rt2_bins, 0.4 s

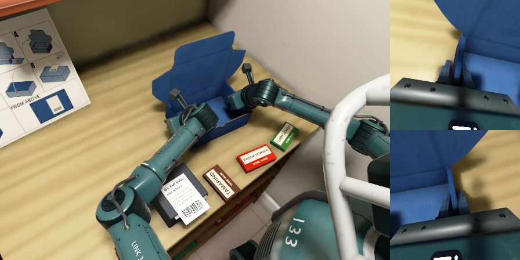R 583 -262 33, 63 -7 -78, 3 -99 11, 15. L 576 -35 28, 59 2 -80, 1 -100 -2, 22. Base. Camera 113 270 758, 45 -39 -80, -50 -85 13

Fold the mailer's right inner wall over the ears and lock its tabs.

0 128 128 126 130 129 128 196 128 128 128 128 128 128 203 128 128 128
